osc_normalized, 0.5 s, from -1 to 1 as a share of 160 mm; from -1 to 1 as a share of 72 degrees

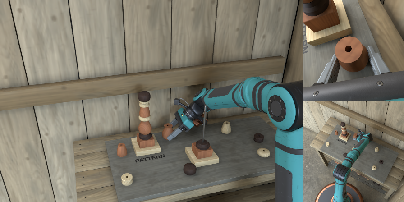R 608 408 822, -19 69 -70, 97 26 0, 54. Camera -521 342 1602, 87 11 -48, 11 -99 -2

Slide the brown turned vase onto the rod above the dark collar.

[-0.113, -0.137, 0.499, -0.002, 0.002, 0.067, 0.37]
